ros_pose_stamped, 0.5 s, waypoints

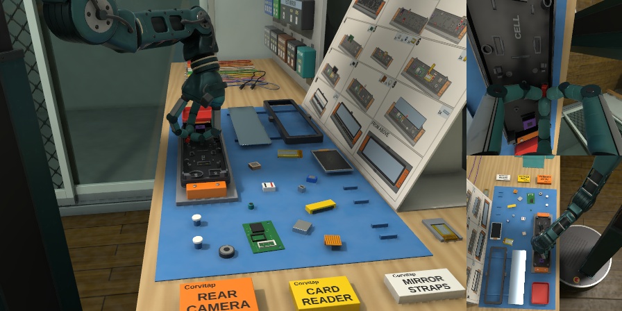R 153 311 33, -31 -18 -93, -95 3 31, 7, tips 0 -13 136, 11 7 136, -8 4 134. Base. Camera 594 -423 370, -37 83 -41, 92 40 -2
pose: {position: {x: 0.1529, y: 0.3107, z: 0.0331}, orientation: {x: 0.695, y: -0.696, z: -0.048, w: 0.177}}
gripper: {position: 0.0066}
thumb: {thumb_x: 0.0000, thumb_y: -0.0129, thumb_z: 0.1364}
index: {index_x: 0.0113, index_y: 0.0065, index_z: 0.1362}
middle: {middle_x: -0.0076, middle_y: 0.0044, middle_z: 0.1337}
base: {forward: 0.0000, left: 0.0000, turn_left: 0.000}

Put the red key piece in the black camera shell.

pose: {position: {x: 0.1524, y: 0.3105, z: 0.0326}, orientation: {x: 0.703, y: -0.704, z: -0.024, w: 0.093}}
gripper: {position: 0.0014}
thumb: {thumb_x: 0.0000, thumb_y: -0.0107, thumb_z: 0.1348}
index: {index_x: 0.0074, index_y: 0.0046, index_z: 0.1337}
middle: {middle_x: -0.0076, middle_y: 0.0044, middle_z: 0.1346}
base: {forward: -0.0001, left: 0.0000, turn_left: 0.000}
